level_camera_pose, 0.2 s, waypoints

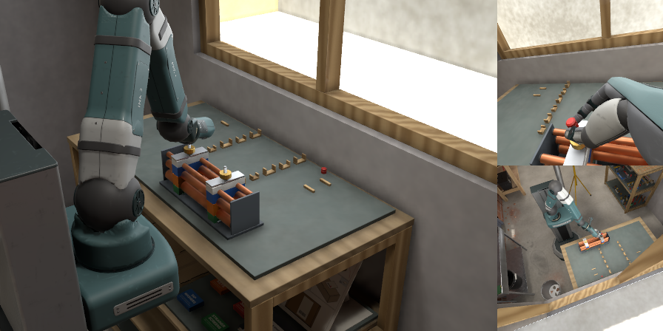R -159 674 1415, -41 64 65, 86 3 51, 3, tips 16 34 125, 15 60 126, 7 44 67. Base. Camera 853, 0 47 88, 100 1 0
R460668604459564565586503551003t500500500i500500500m500500500 B500500500

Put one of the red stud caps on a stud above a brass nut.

R460669604459559570587503549000t500505499i501495499
